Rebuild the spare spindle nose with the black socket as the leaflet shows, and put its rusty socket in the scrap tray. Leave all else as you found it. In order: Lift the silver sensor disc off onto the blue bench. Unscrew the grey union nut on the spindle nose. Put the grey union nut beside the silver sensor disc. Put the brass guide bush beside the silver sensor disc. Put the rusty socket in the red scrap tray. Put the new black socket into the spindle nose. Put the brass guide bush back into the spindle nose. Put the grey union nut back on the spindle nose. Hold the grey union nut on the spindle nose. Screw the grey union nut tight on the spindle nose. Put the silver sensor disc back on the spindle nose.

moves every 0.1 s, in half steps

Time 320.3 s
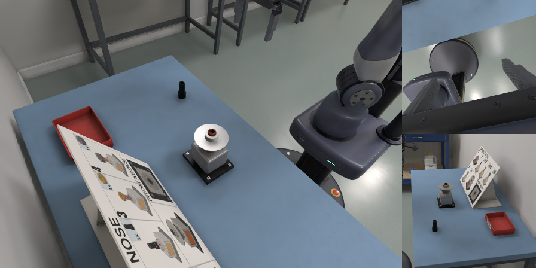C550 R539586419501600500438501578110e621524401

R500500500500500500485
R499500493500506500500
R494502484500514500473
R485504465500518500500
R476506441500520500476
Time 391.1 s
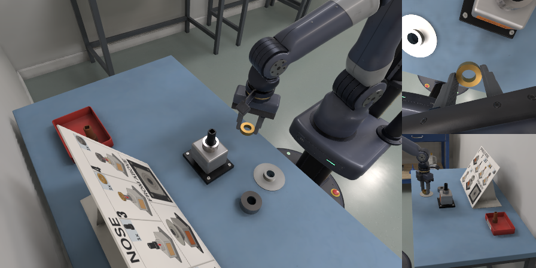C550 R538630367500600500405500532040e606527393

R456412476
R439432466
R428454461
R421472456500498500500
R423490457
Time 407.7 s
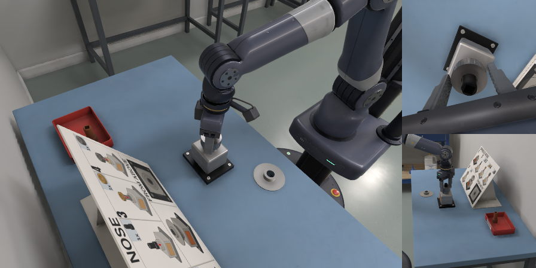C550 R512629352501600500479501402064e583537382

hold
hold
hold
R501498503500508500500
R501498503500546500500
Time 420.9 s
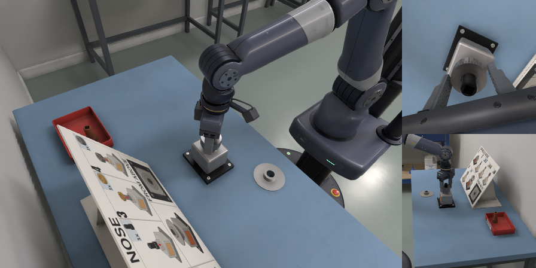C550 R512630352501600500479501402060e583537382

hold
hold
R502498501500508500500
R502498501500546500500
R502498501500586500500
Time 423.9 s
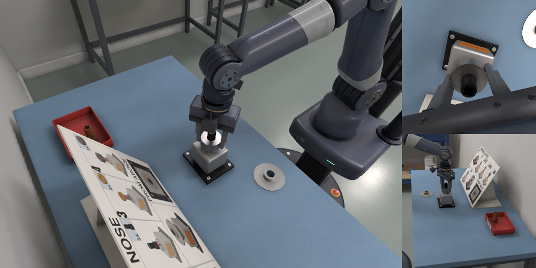C550 R512630352501600500594499465054e583537382

hold
R499498502500504500512
hold
hold
R502500501
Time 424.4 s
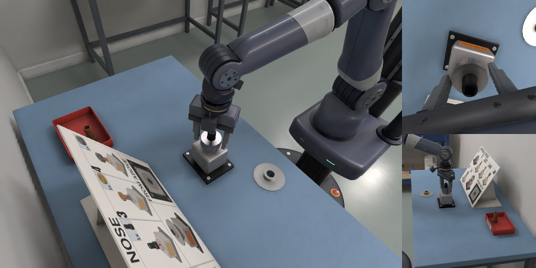C550 R511630352501600500593499463066e583537382

R502498501500500500500
R502486501500488500500
R502472501500476500500
R502452501500470500500
R502438501500468500500
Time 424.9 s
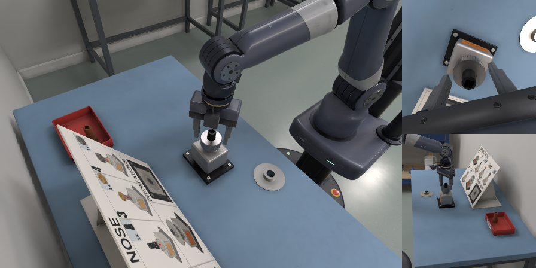C550 R512624352501600500597499477066e585536383

R506444501500468500500
R516460498500470500496
R536476492500470500500
R559486485500468500494
R584494479500468500500
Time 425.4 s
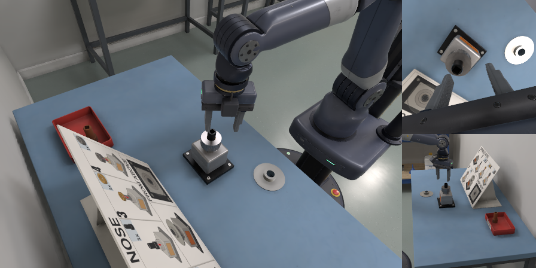C550 R519615350500600500600500507059e593532384

R601500475498470499496
R606508473498470499500
R604518474501470498500
R591534477501468498500
R574550481500468500500
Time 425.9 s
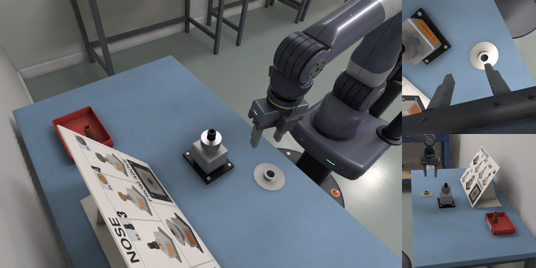C550 R546619343501600501593499536055e609527388

R555568485498470499500
R542584490499470497497
R524592495501470498497
R510586498500468500500
R502560501498470499500
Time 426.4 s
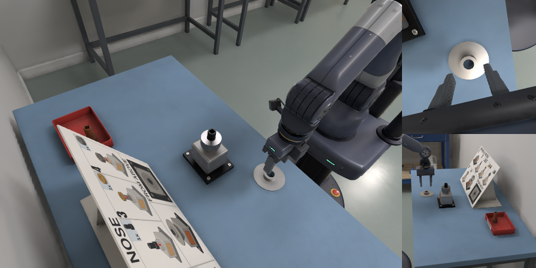C550 R555640340501600501579499561052e605528383

R501536503498472499500
R500516500499482502500
R500504500
hold
hold
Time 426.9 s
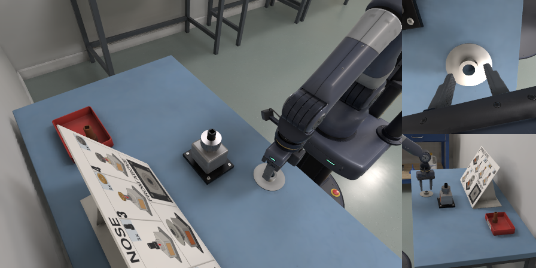C550 R555645340500600501570499571052e603529381

R499506502
R499512502
R500520500
R500524500
R500522500
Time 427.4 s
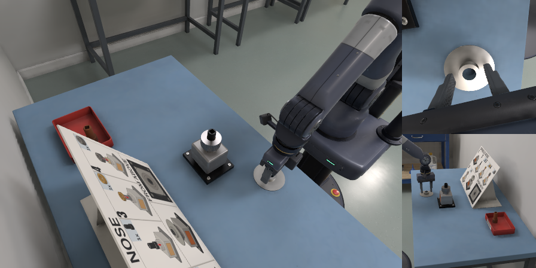C550 R555650340500600501570499571052e601531379

R501516503
R501508503
hold
hold
R500498500498500499472
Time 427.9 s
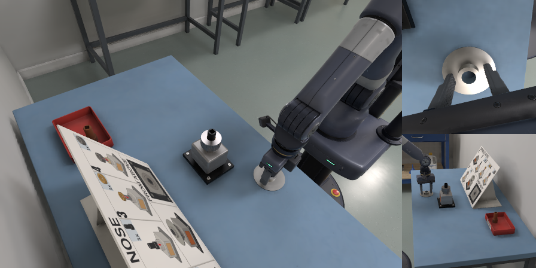C550 R555652340500600500570499571052e599531378

hold
hold
hold
hold
hold
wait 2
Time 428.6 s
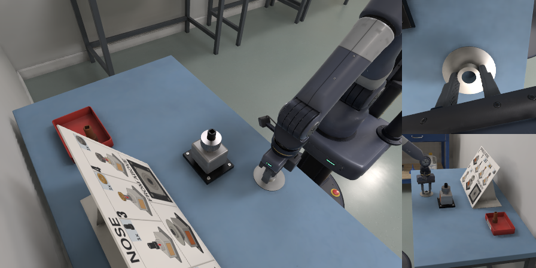C550 R555652340501600500570500571036e599531378

R499486502500492500500
R499470502500486500500
R499444502500484500500
R499418502500484500500
R492400503500484500500
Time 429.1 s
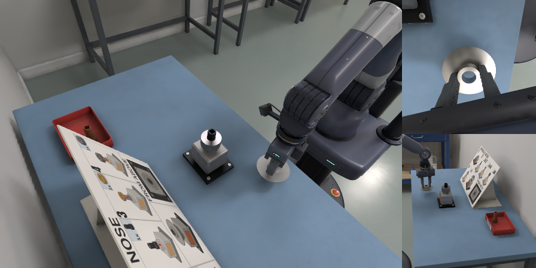C550 R555638340501600500561500579036e605528383

R481396507500486500500
R466400511500486500500
R451414515502484501500
R432432520502484501500
R418452522500484500500
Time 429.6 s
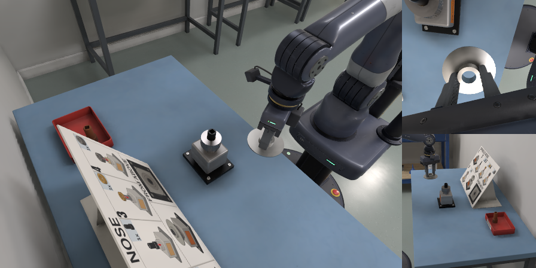C550 R542615344501600500548500587036e609527388

R405472525500484500500
R397488528500486500500
R399496529500486500500
R407500526502484501500
R432506520501484503500
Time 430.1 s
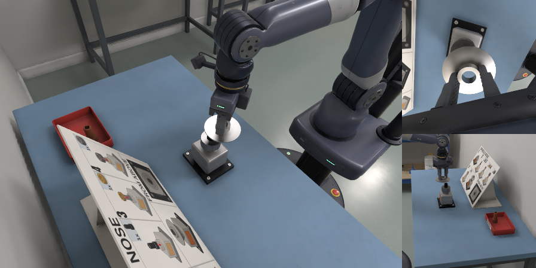C550 R516613351502600501535499594036e591533384

R458514512499486502500
R480516506499490502500
R495516502500494500500
R502514501
R502512501
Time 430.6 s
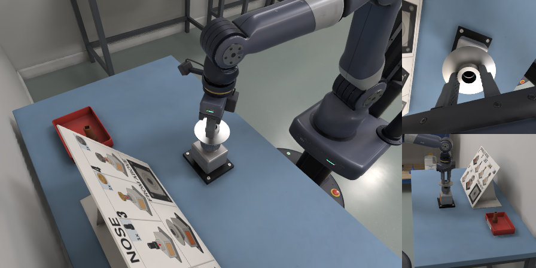C550 R512618352501600500529499596036e586535383

R502508501
hold
hold
hold
R502508501
R501520503
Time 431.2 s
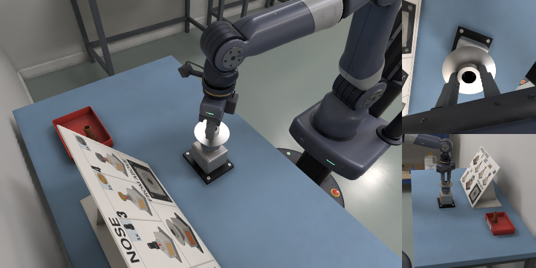C550 R512619352501600500529500596036e586535383

R501522503
R502518501
hold
hold
R501500503
hold
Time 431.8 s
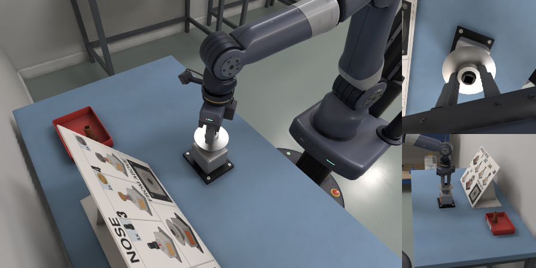C550 R512624352501600500529500596036e585536383

R501500503500500500512
hold
hold
R500500500
R500498500
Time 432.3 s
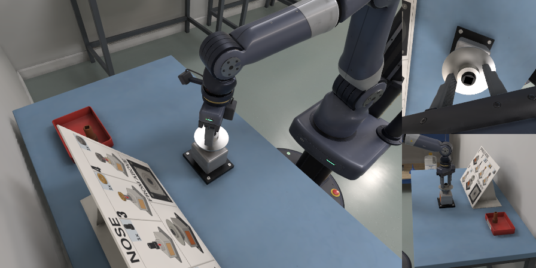C550 R512624352501600500529500596048e585536383

R502488501
R502474501
R502454501
R502434501
R509422504
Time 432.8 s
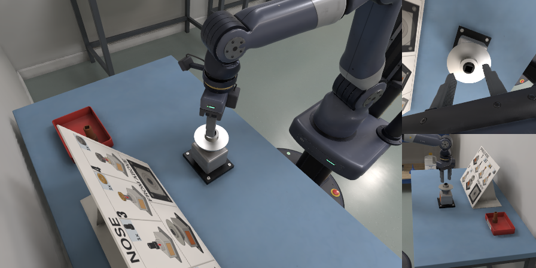C550 R512612352501600500529500596048e587535384

R518420508500500500512
R531434514
R542448519500500500527
R553468524
R558480526
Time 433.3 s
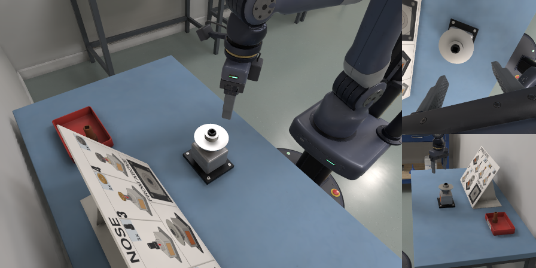C550 R522598356501600500529500596080e598529388

R547490521
R531496514
R513500506
hold
hold
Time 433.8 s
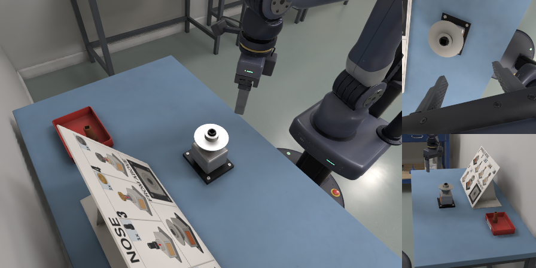C550 R528598359501600500529500596080e605527391

hold
hold
hold
hold
hold
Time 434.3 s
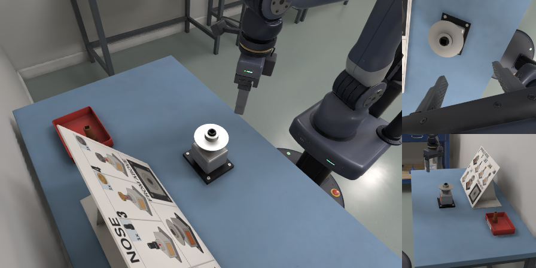C550 R528598358501600500529500596080e605527391

hold
hold
